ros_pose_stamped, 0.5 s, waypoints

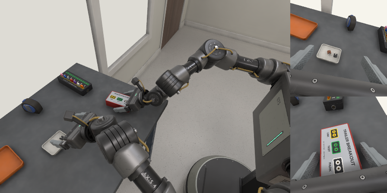R 748 45 870, 82 -1 -57, 0 -100 1, 96. L 823 312 978, 85 -7 -53, -9 -100 -1, 110. Camera 477 545 1524, 20 -65 -73, -94 -35 5
right_pose: {position: {x: 0.7481, y: 0.0452, z: 0.8704}, orientation: {x: 0.887, y: 0.001, z: 0.463, w: 0.004}}
right_gripper: {position: 0.0958}
left_pose: {position: {x: 0.8226, y: 0.3116, z: 0.9779}, orientation: {x: 0.873, y: -0.039, z: 0.485, w: 0.018}}
left_gripper: {position: 0.1100}

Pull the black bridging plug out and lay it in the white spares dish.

right_pose: {position: {x: 0.7167, y: 0.0454, z: 0.9202}, orientation: {x: 0.887, y: 0.001, z: 0.463, w: 0.004}}
right_gripper: {position: 0.1098}
left_pose: {position: {x: 0.8226, y: 0.3116, z: 0.9777}, orientation: {x: 0.873, y: -0.039, z: 0.485, w: 0.018}}
